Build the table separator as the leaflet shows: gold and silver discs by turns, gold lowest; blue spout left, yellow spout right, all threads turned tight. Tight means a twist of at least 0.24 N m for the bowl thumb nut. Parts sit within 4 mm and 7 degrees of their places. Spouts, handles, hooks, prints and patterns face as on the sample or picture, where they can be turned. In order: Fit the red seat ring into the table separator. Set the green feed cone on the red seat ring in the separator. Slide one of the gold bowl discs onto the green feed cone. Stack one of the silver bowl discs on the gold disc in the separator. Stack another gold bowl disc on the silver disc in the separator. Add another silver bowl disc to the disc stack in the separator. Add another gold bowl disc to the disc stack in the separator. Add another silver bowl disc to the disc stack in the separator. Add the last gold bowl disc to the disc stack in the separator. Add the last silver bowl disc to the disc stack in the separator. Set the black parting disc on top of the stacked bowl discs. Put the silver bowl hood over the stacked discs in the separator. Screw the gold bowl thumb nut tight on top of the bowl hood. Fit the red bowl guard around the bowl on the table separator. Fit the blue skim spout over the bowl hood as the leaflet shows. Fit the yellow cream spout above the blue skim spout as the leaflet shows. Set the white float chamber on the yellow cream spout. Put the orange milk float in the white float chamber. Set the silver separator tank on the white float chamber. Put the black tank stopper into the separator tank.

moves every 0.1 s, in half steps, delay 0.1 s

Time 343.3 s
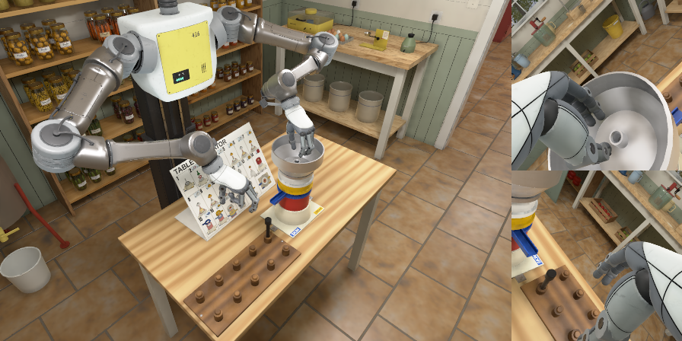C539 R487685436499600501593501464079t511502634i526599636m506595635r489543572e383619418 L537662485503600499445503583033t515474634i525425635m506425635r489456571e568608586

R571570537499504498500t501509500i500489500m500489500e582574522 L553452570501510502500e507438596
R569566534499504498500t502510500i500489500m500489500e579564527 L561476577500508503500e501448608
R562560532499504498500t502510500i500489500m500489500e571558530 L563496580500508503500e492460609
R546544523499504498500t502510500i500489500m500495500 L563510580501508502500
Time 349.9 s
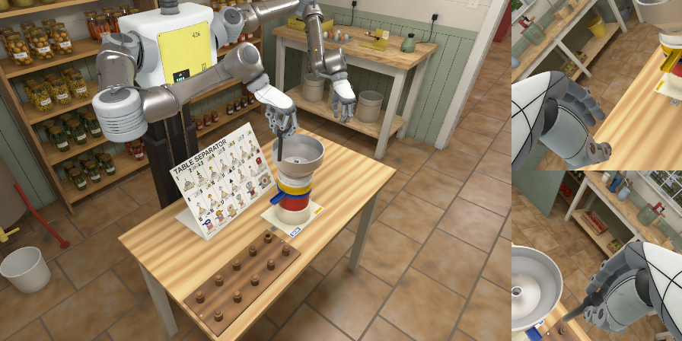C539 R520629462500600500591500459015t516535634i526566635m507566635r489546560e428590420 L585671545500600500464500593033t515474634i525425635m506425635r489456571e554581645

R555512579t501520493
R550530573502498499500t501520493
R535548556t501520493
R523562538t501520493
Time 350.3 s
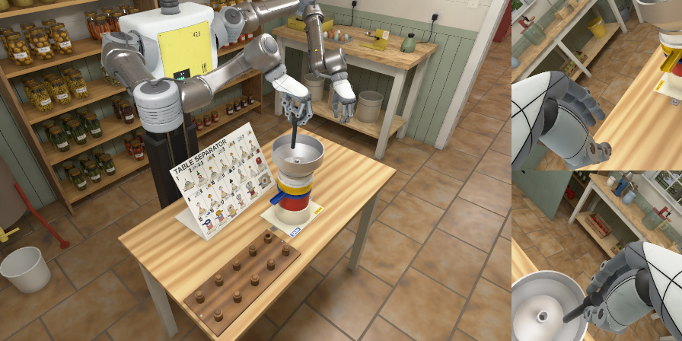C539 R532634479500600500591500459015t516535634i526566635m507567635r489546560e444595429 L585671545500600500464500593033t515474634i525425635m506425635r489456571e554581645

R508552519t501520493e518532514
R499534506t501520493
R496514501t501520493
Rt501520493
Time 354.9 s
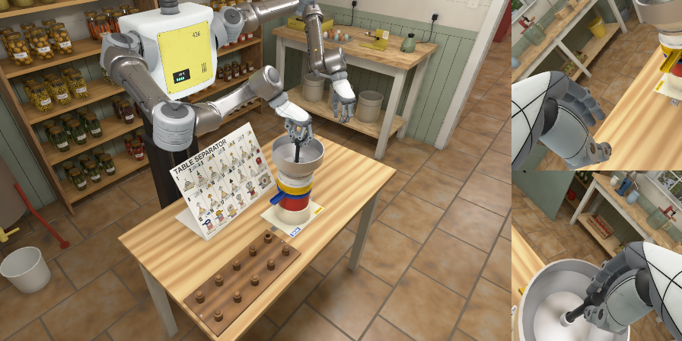C539 R535656483503600498591497459014t516535633i526565635m505566634r489546560e445609431 L585671545500600500464500593033t515474634i525425635m506425635r489456571e554581645

Rt500528489
Rt500519494i499490497m501491496
R496506501t500504499i500498499m500498499
R496500501t500499500i500501500m500501500
hold
R497498500t500499500i499501500m500501500
R496486501e500486497
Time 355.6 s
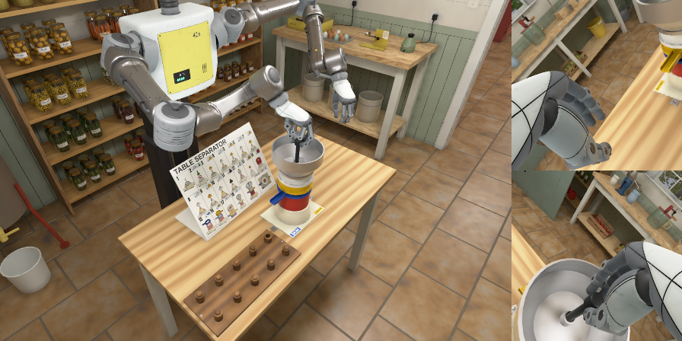C539 R535656482502600498591497459018t516533634i526567635m505567635r489546560e445609431 L585671545500600500464500593033t515474634i525425635m506425635r489456571e554581645

R489472495t500497500i500504500m500504500
R470464479500498500500t499493500i500508500m500507500r500498504
R452466461501496502500t499494500i500509500m501506500r500497507
R434482446501496502500i500506500r500498508
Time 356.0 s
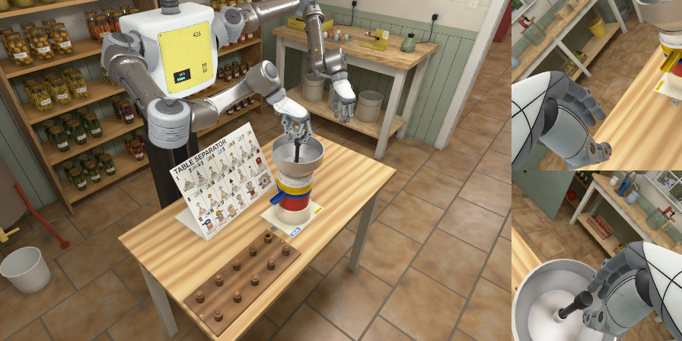C539 R529650478502600499592498460030t515527634i525574635m505574635r489544564e439604427 L585671545500600500464500593033t515474634i525425635m506425635r489456571e554581645

R423500437501496502500i500501500r500499506e411490456
R420512434r500500504
R423518437r500500503
R424522439501498502500m501501500
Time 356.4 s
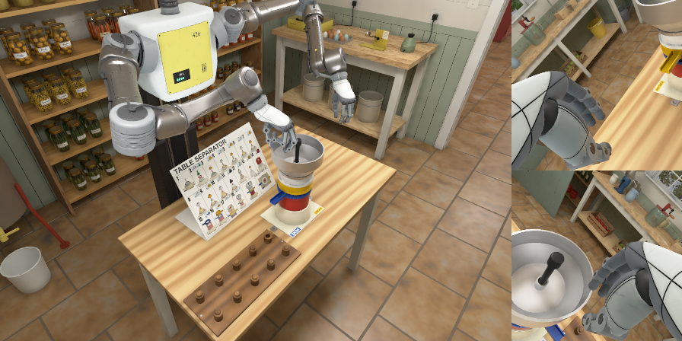C539 R513652464502600499592498462032t515526634i525576635m506574635r489543570e418604418 L585671545500600500464500593033t515474634i525425635m506425635r489456571e554581645

R424524439500496503500
R424526436e399494484
R424526436500498500500e400492491
R423526437501498502500e398488495
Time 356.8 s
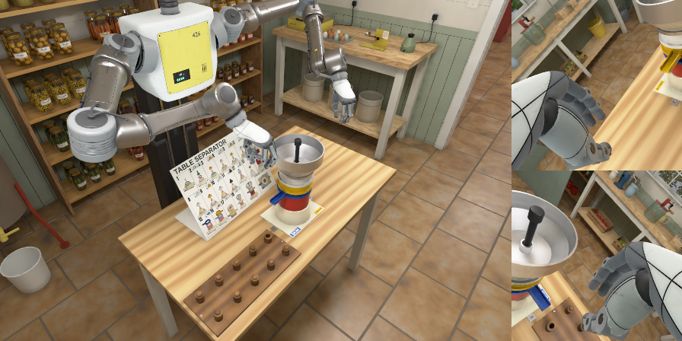C539 R497657450501600499593499464033t515526634i525575635m507575635r489543571e395603414 L585671545500600500464500593033t515474634i525425635m506425635r489456571e554581645

R423528437e402488501
R424530439501498502500e406484506
R428532441
R434534446500498500500
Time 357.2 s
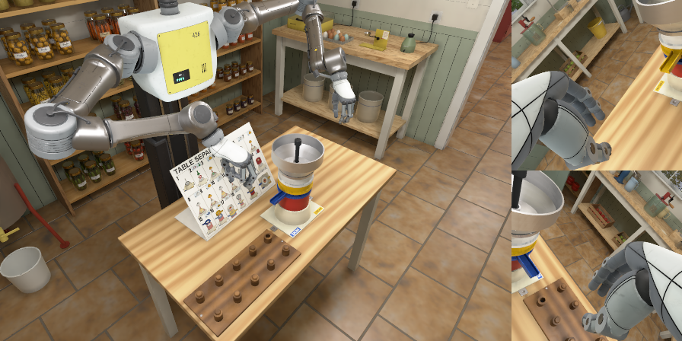C539 R481664437500600500594500466033t515526634i525575635m507575635r489543571e374600415 L585671545500600500464500593033t515474634i525425635m506425635r489456571e554581645

R446534455500498500500
R466528473501498502500
R483520487
R493510497
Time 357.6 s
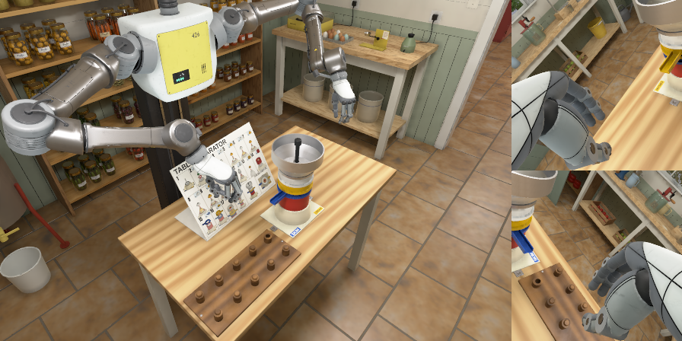C539 R474671430500600500594500467033t515526634i525575635m507575635r489543571e365600417 L585671545500600500464500593033t515474634i525425635m506425635r489456571e554581645

hold
hold
hold
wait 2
R500500503
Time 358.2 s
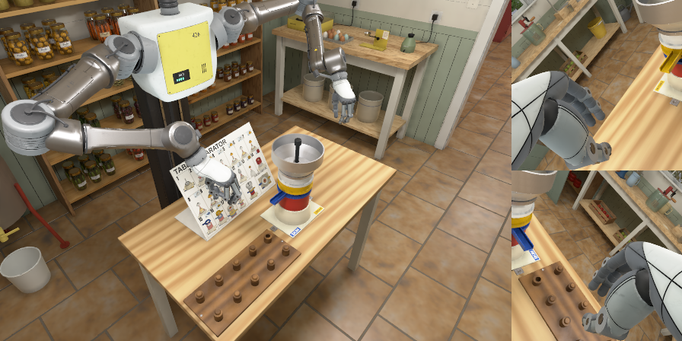C539 R473671430500600500594501467033t515526634i525575635m507575635r489543571e365600417 L585671545500600500464500593033t515474634i525425635m506425635r489456571e554581645

hold
hold
hold
hold
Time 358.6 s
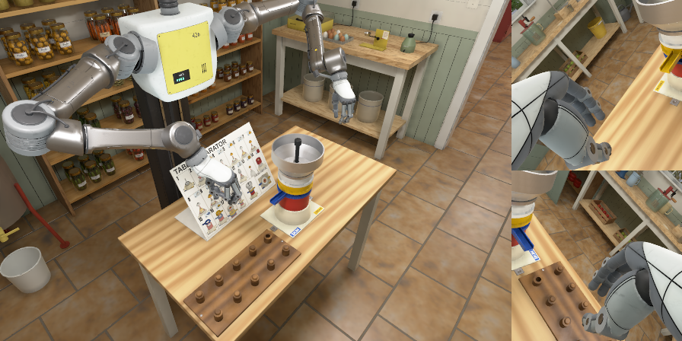C539 R474671430499600500594501467033t515526634i525575635m507575635r489543571e365600417 L585671545500600500464500593033t515474634i525425635m506425635r489456571e554581645

hold
hold
hold
hold
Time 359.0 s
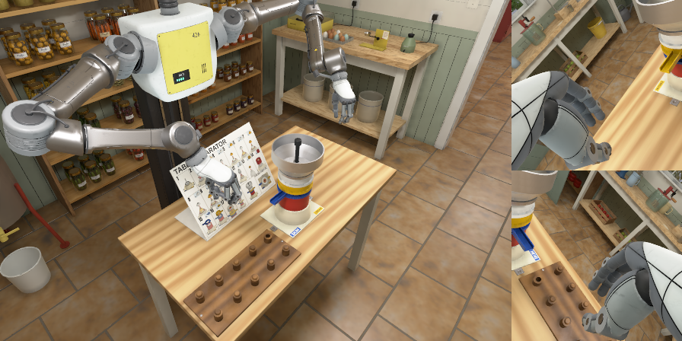C539 R474671430499600500594501467033t515526634i525575635m507575635r489543571e365600417 L585671545500600500464500593033t515474634i525425635m506425635r489456571e554581645

hold
hold
hold
hold
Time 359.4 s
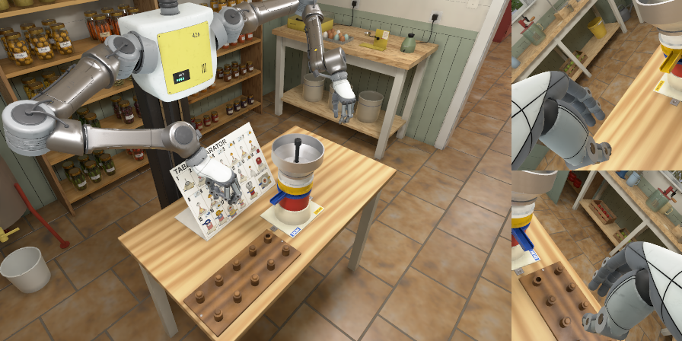C539 R474671430499600500594501467033t515526634i525575635m507575635r489543571e365600417 L585671545500600500464500593033t515474634i525425635m506425635r489456571e554581645

done
